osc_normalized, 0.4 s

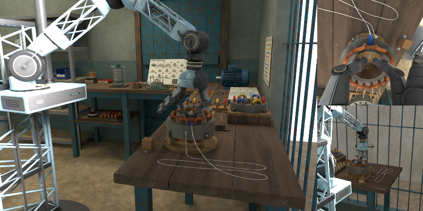R 754 181 143, -6 -2 -100, -94 -34 7, 12, tips 0 -19 176, 30 122 159, 0 16 178, -30 124 157. Base. Camera 1075 -780 406, -42 88 -22, 90 43 -3

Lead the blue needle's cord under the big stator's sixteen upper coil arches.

[0.000, -0.006, -0.010, 0.000, 0.000, 0.000, 0.84, 0.000, 0.000, 0.000, 0.000, 0.007, -0.006, 0.000, 0.000, 0.000, 0.000, 0.000, 0.000, 0.000, 0.000, 0.000]
